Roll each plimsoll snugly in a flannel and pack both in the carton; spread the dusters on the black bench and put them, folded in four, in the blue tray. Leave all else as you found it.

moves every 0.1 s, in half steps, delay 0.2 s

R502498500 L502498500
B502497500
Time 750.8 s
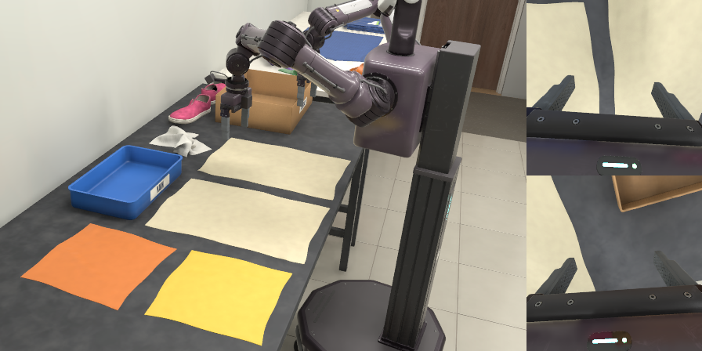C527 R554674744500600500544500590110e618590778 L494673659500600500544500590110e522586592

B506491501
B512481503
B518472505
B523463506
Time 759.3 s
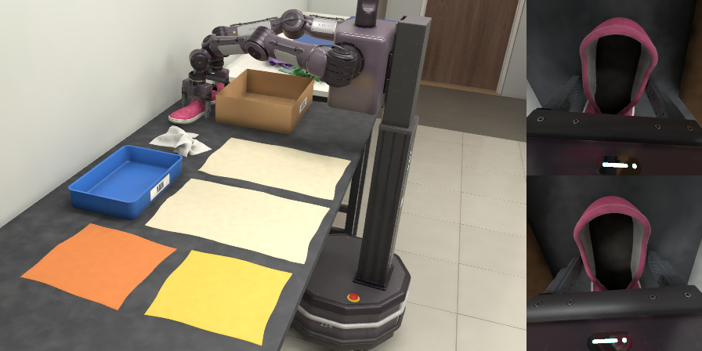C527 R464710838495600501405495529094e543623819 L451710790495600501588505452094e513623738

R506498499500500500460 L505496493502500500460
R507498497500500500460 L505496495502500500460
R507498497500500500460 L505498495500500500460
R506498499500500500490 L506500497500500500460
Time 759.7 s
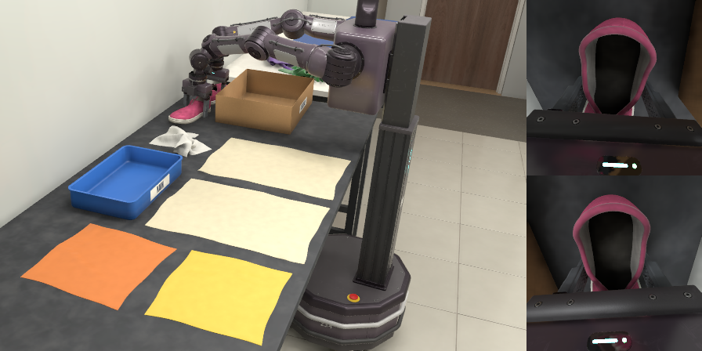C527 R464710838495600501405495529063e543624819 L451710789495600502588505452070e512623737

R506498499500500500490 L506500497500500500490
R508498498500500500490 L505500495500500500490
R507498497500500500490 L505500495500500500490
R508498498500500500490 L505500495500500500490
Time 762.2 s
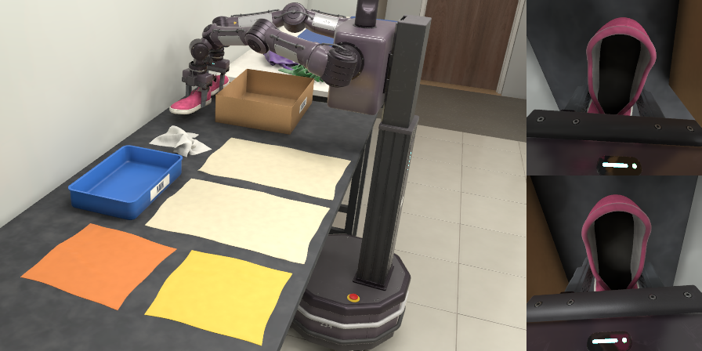C527 R464700838495600501404495529056e544616820 L451700790495600502588505452057e513616736

R517434491 L513434485501498504500
R524432487501500504500 L516432477
R528442485 L519442470502498502500
R527458483500502502500 L520458468502498502500
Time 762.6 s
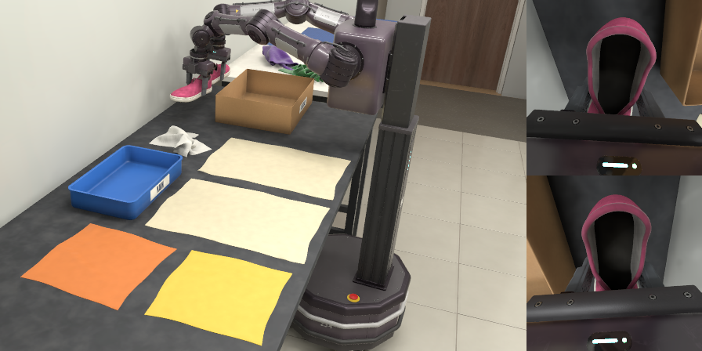C527 R465686837494600502405494530056e546608821 L452686789494600502588506453057e513607734

R526476479 L520476466500496502500
R526490477 L519492464
R528496474500502500500 L519498462500498498500
R527498472500502498500 L518496458500496498500
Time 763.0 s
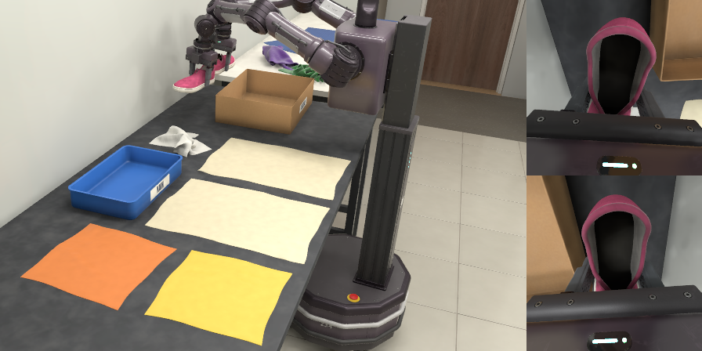C527 R470676833492600502405492530056e552599827 L455676782492600503589508454057e511597722

R528496468500502498500 L522496453
R530496464500502498500 L521496449500498498500e495486454
R531498461e509490504 L520496445500496498500
R530498457500502498500 L522498443500496498500
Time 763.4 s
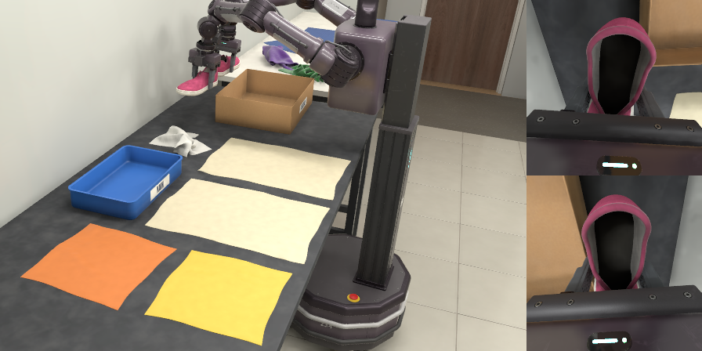C527 R475676827493600502405493532056e556596831 L459676774493600502590508456057e508594710

R532496455500504498500 L521498439500496498500
R531498451 L520498435
R533498449 L521498431498498498500
R534496447500502498500e505488495 L523496428498496498500
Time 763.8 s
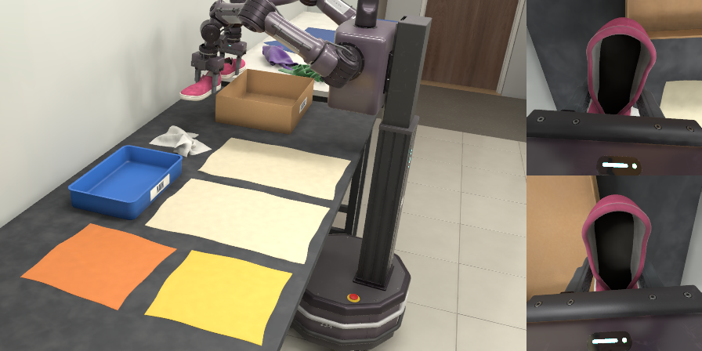C527 R482676818494600502406494533056e559593833 L463676761494600502591506459057e507591697

R536496442e504482487 L524496424500496498500
R537498440500502498500e502486487 L523498420
R537498436e498494490 L523498416500496498500
R537498436500502498500e494498489 L524496414
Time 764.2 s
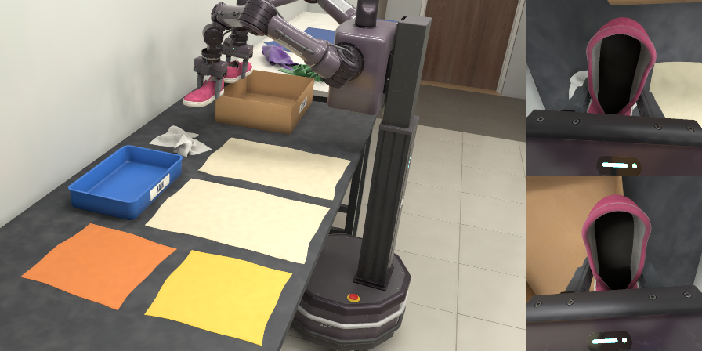C527 R489676807495600502406495535056e561591833 L467676746495600502592505461057e508590681

R538498434498504498500e493494483 L523498410498496498500
R541498429e497484474 L525498406
R543498427500502498500e494486471 L526498403500496498500
R541496427e488494472 L526496403
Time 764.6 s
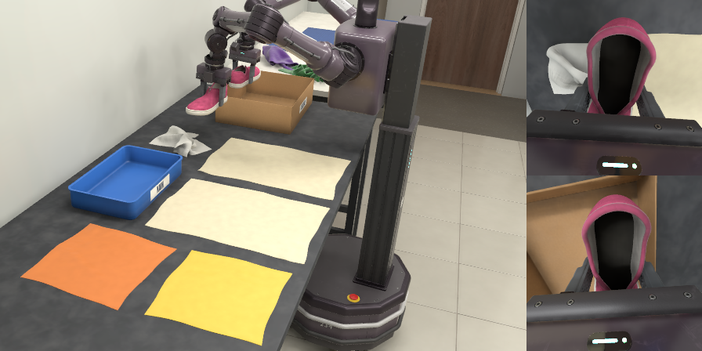C527 R495676794496600502407495536056e560589831 L471676729496600502593505463057e513592663

R533498441e488500478 L522496422498498500500
R525498461e491500483 L514498448498498500500
R513500483 L508498476
R504498497
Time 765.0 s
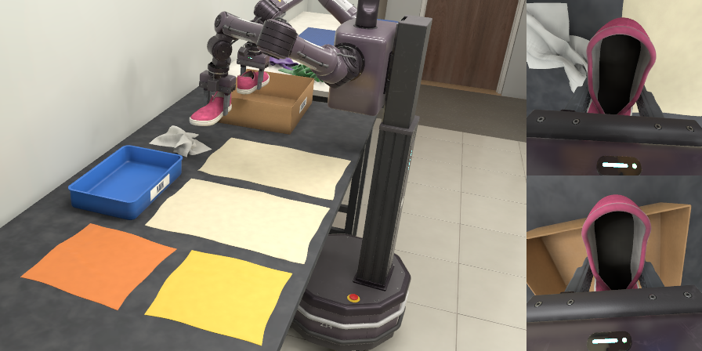C527 R504676776497600501408496538056e559586826 L476676706497600502594504465057e522597646

hold
R502496502500502500500
hold
R504498499 L504496499
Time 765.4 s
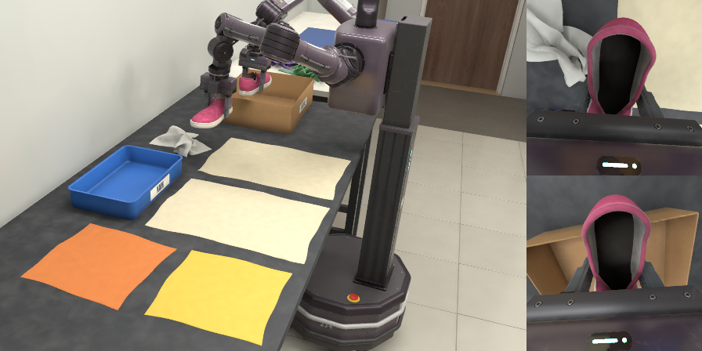C527 R505676774497600501407497538056e559586825 L477676703497600501594503466057e523598644

hold
hold
R503498504 L503496504
R501498506 L501496506
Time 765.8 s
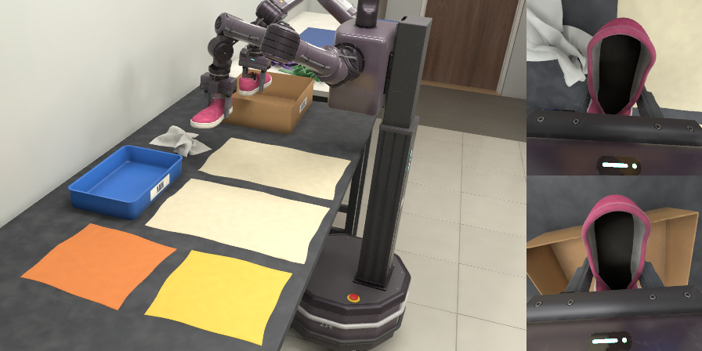C527 R505676774497600501408497539056e559586825 L477676703497600501594503466057e523599643

R501500504 L501496506
hold
hold
hold
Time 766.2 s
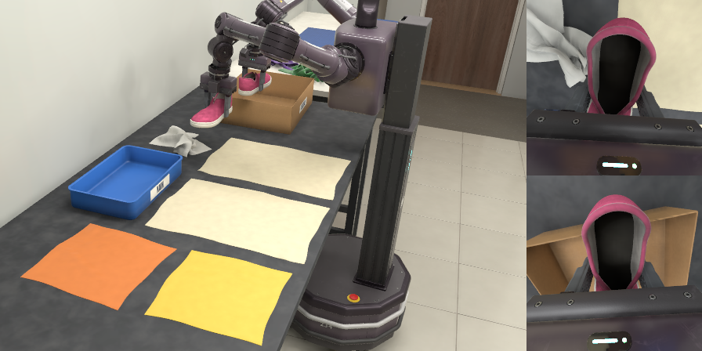C527 R505676774497600501408497539056e559586825 L477676703497600501594503466057e523598644

R502496502 B499502500
B495507501
B488514502
B482522503
B476530503
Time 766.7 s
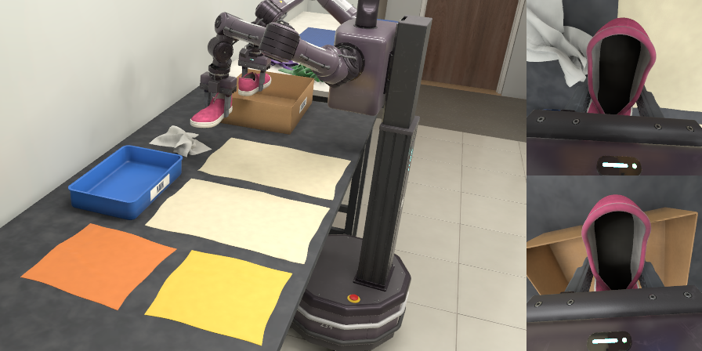C527 R505676773497600501408497539056e559586824 L477676702497600501594503466057e523598642

B471537504
B466542505
B463546506
B460549506
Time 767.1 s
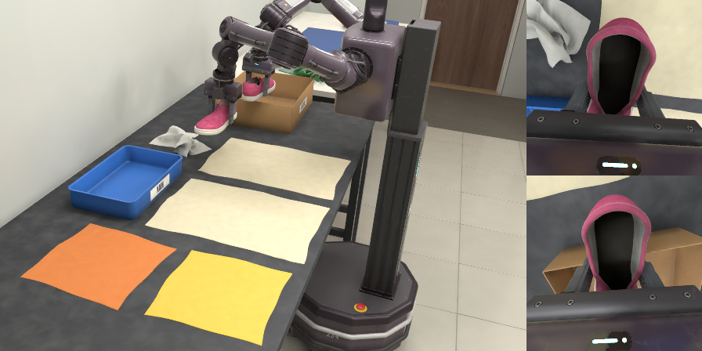C527 R510676757497600501407497538056e563586808 L482676686497600501594503467057e529598626

B459551506
B458552506
L502496502 B458551506
B459550506
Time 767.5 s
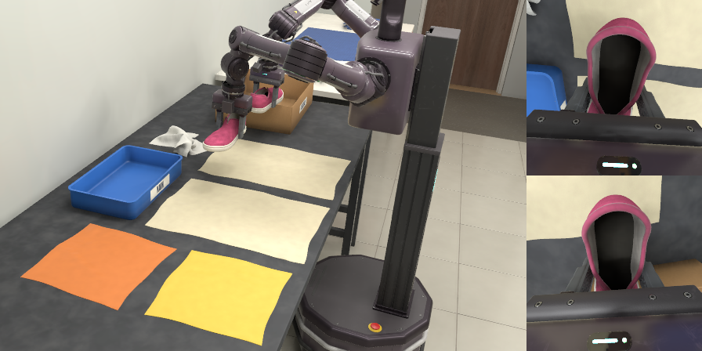C527 R517676728497600501407497536056e569586781 L491676657497600501595503469057e539598598

B462547506
B466543505
B470537504
B475531504
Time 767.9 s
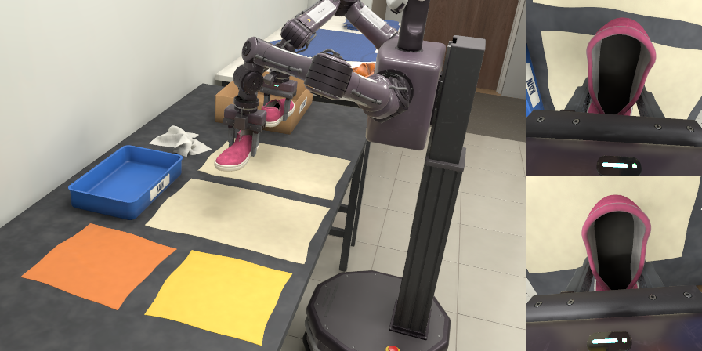C527 R526676699497600501406497534056e577586753 L501676627497600501595504470057e550598570

B480525503
B486518502
B492509501
hold
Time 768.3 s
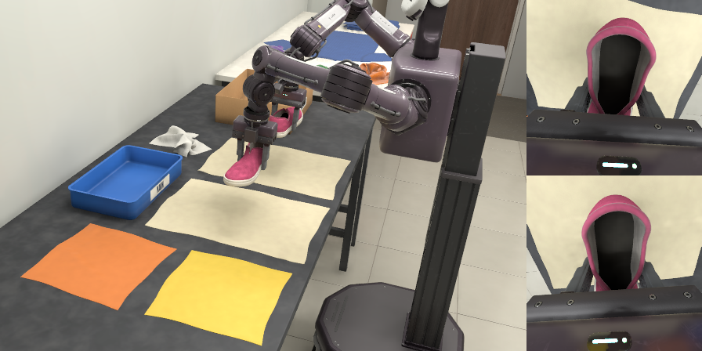C527 R532676681497600501406497533056e582587735 L508676608497600501596503471057e557598552

hold
hold
hold
hold
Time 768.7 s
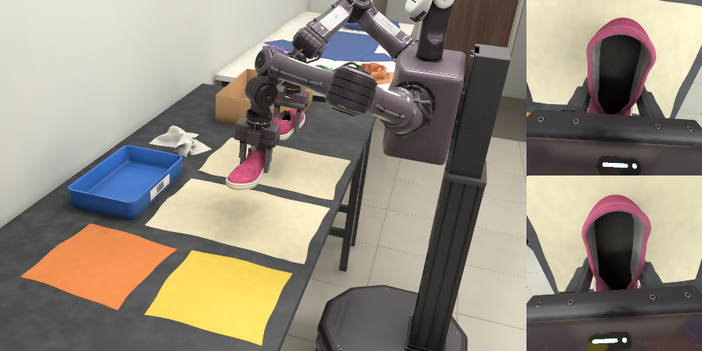C527 R533676678497600501406497533056e583587732 L509676606497600501596503472057e559598549

hold
hold
hold
R508522500 L508520500
